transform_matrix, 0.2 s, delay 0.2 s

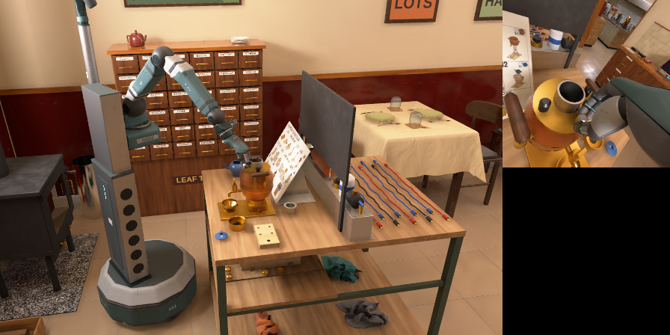R 272 -598 234, 21 0 -98, 3 -100 0, 12, tips 15 32 124, 21 60 125, 4 60 125. Base. Camera -712 -1845 974, 57 70 -43, 77 -64 -1
matrix: 0.977 0.027 0.212 0.272 0.027 -1.000 0.004 -0.598 0.212 0.002 -0.977 0.234; gripper: 0.012; thumb: 0.015 0.032 0.124; index: 0.021 0.060 0.125; middle: 0.004 0.060 0.125
base: 0.000 0.000 0.000

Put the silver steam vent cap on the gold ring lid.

matrix: 0.977 0.028 0.213 0.272 0.027 -1.000 0.004 -0.598 0.213 0.002 -0.977 0.234; gripper: 0.022; thumb: 0.015 0.028 0.124; index: 0.021 0.065 0.125; middle: 0.004 0.065 0.125
